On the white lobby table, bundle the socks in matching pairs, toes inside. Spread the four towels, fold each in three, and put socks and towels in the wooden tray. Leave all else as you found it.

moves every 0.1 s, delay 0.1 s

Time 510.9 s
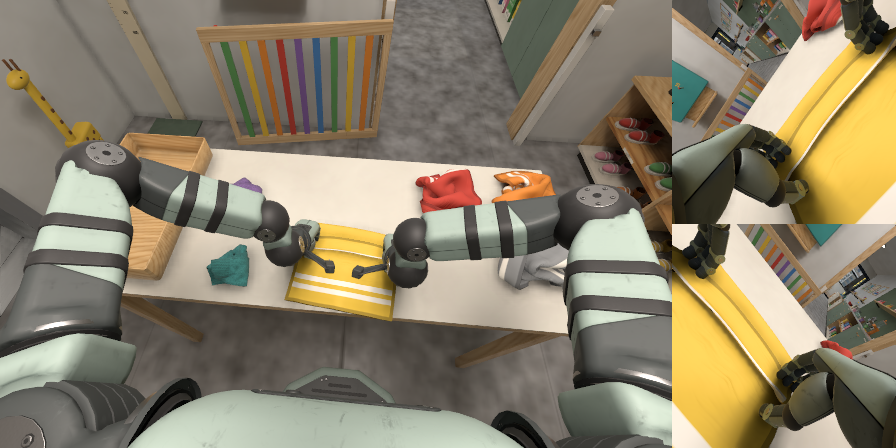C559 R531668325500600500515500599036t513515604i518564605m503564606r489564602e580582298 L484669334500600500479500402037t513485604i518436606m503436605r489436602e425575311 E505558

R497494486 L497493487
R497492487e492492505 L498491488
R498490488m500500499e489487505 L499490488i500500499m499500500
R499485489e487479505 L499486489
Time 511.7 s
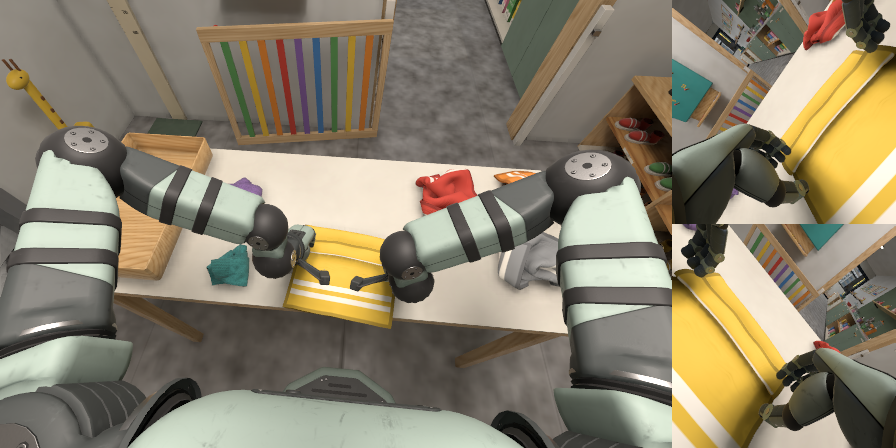C559 R530658317500600501515499599036t513515604i518563605m503563605r489564602e572571302 L482659325500600500479500402037t513485604i518436605m503436605r489436602e425570311 E505558

L500495497
R500499499
hold
hold
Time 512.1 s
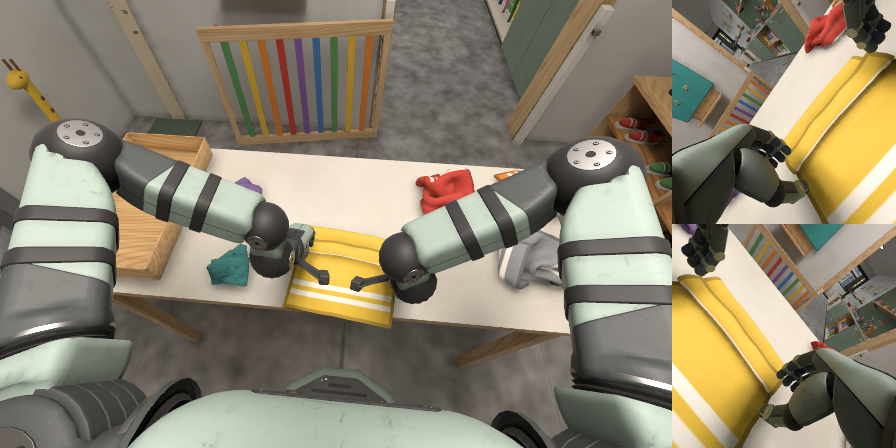C559 R529656316500600500515500599036t513515604i518564605m503563605r489564602e569566302 L482656325500600500479500402037t513485604i518436605m503436605r489436602e425567311 E505558

hold
R499500498
R499500498 L501500498
hold
R500499498
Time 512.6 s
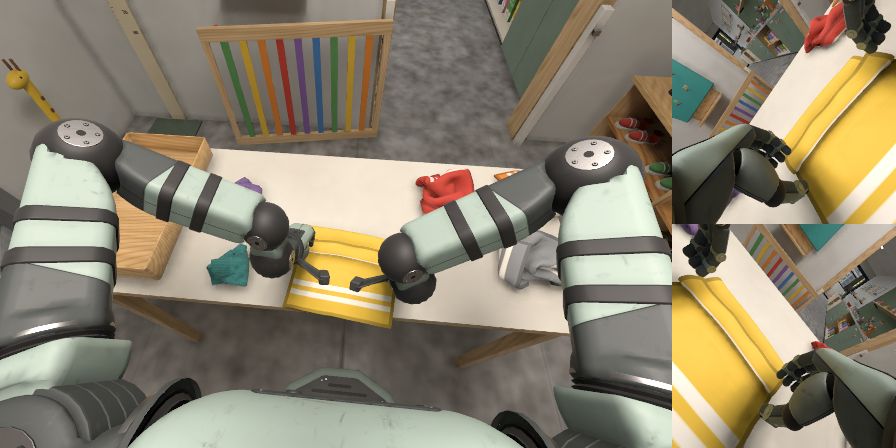C559 R529656316500600500515500599036t513515604i518564605m503563605r489564602e569566302 L482656324500600500479500402037t513485604i518436605m503436605r489436602e426567311 E505558

hold
hold
R500502508500499500500t500504500i500496500m500497500r500497500e505498499 L502502508t500497500i500503500m500504500r500504500
R500505517t500507500i500493500m500493500r500493500e507495498 L504504517500501500500t500493500i500506500m500507500r500507500
